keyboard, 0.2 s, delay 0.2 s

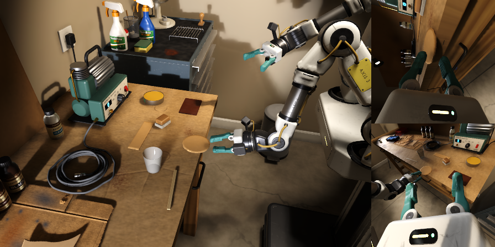R 247 395 917, -82 29 -49, -53 -10 84, 72. L 111 591 707, -93 30 20, 29 95 -6, 26. Camera 1500, 1 59 81, 100 -2 0

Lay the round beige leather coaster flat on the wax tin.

L> a1
